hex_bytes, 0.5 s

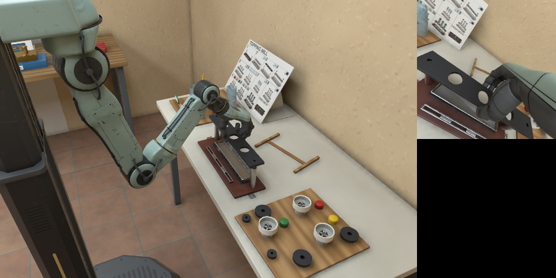R 88 760 1091, -1 100 2, 92 0 39, 52, tips 19 19 149, 31 91 150, 8 91 150, -14 51 67. Base. Camera 898, -1 58 82, 100 2 0

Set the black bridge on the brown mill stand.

7FE80388F800800800AC4800800800800800800800800800800800800800800800
